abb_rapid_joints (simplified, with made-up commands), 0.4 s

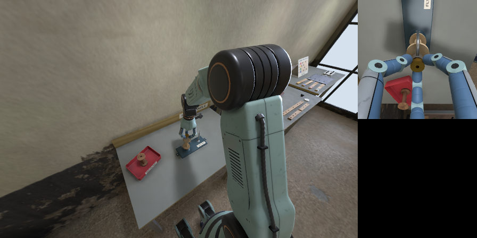R joints 16 17 109 5 43 -170, 417 -122 166, 1 1 -100, -87 49 0, 20, tips 0 -18 147, 16 10 147, -16 9 148. Torso joints 202. Base. Head -32 43. Camera 47 166 735, 62 -39 -68, -53 -85 0
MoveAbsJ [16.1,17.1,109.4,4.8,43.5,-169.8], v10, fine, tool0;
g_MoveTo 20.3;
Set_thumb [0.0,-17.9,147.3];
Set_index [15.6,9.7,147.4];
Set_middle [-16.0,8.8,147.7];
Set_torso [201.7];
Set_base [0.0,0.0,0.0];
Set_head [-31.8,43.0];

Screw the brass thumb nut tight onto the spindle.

MoveAbsJ [16.0,17.1,109.5,4.8,43.3,-162.6], v10, fine, tool0;
g_MoveTo 2.7;
Set_thumb [0.0,-2.4,138.8];
Set_index [-4.0,-2.8,134.7];
Set_middle [4.7,-2.6,134.1];
Set_base [0.1,0.0,0.0];
Set_head [-31.7,43.0];
